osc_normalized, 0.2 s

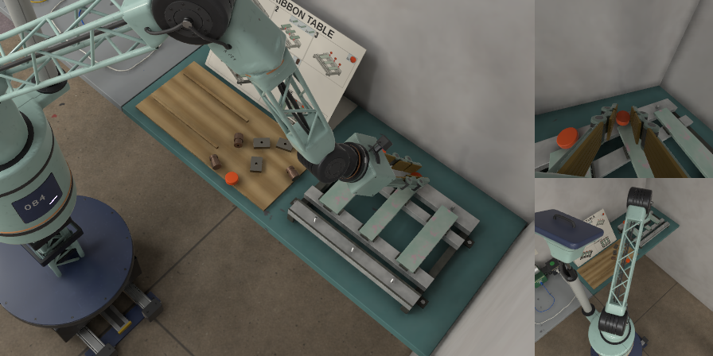R 834 653 89, 41 70 -59, 86 -51 1, 32. Base. Camera 1019 -207 1349, -31 41 -86, 75 66 5

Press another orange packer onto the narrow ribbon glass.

[0.000, 0.000, 0.000, 0.000, 0.000, 0.000, 0.47, 0.000, 0.000, 0.000]
